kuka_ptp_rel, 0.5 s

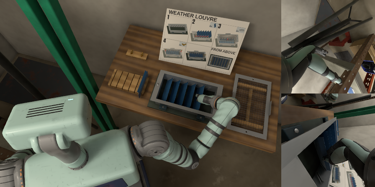R joints -12 24 66 104 120 -120 -66, 231 -574 928, 52 -26 -82, 55 83 7, 0, tips 13 33 104, 18 42 105, 5 42 105. L joints 32 17 -64 78 64 -152 108, 342 206 738, -46 74 -49, -87 -27 40, 81, tips 13 10 103, 18 -89 104, 3 -90 105. Torso joints 303. Base. Camera -167 -179 1968, 44 -9 -89, -28 -96 -5

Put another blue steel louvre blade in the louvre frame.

R: PTP_REL {A1 0.92, A2 -0.89, A3 0.42, A4 0.16, A5 -0.45, A6 -1.07, A7 0.17}
R: SET_thumb({thumb_x -0.4, thumb_y -3.4, thumb_z 2.5})
R: SET_index({index_x 0.0, index_y 2.0, index_z 2.1})
R: SET_middle({middle_x 0.3, middle_y 1.0, middle_z 0.8})
L: PTP_REL {A1 -0.09, A2 0.01, A3 0.19, A4 0.19, A5 0.10, A6 -0.37, A7 0.15}
